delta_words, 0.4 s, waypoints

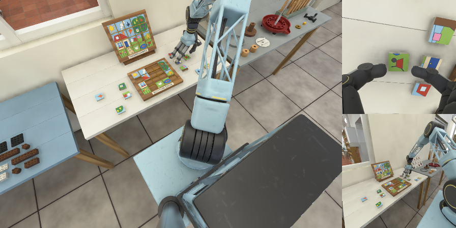R 120 766 899, -4 100 -3, -80 -5 -60, 47, tips 0 -36 158, 30 125 157, 0 34 160, -30 125 157. Camera 803, 0 89 46, 100 0 0

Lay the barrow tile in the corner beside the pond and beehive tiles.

R left 1 down 21 away 2 close 1t500499500i500499501m500499500
